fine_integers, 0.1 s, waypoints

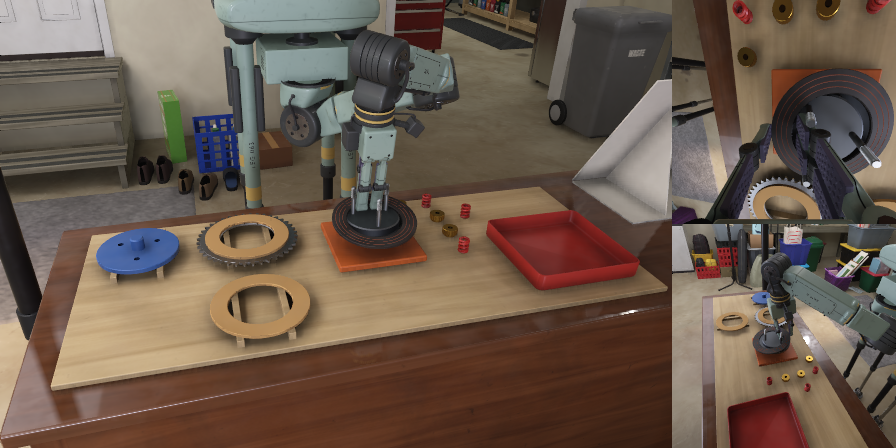R 702 5 89, -17 0 -98, 98 0 -17, 30. Base. Camera 1520 -257 520, -84 21 -50, 24 97 1
70180,486,8948,-21339,-21279,1869,2975,0,0,0

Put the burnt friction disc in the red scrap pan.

70180,485,9266,-21378,-21334,1768,2020,36,68,5
